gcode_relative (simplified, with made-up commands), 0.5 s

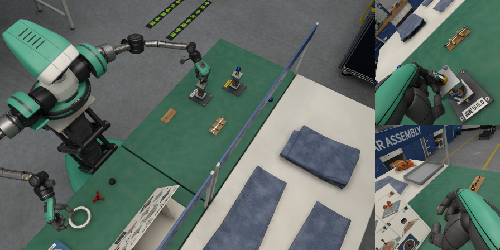R 533 -442 272, 69 27 -67, 35 -94 -1, 6, tips 17 32 106, 18 62 108, 7 43 74, -9 40 66, -22 39 59. L 481 639 127, 0 0 -100, -99 13 0, 0, tips 17 -36 106, 19 -55 107, 7 -45 63, -10 -42 56, -22 -42 51. Base. Camera 1123 -467 1574, -30 45 -84, 82 57 2

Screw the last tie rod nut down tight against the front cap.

T2 G91 G1 X-0.3 Y1.0 Z5.1 A-0.1 B-0.1 C7.3 S0.0
T2 M100 (thumb) -1.9 12.2 6.0
T2 M100 (index) -3.1 -10.5 6.4
T2 M100 (ring) 0.5 0.3 -0.8
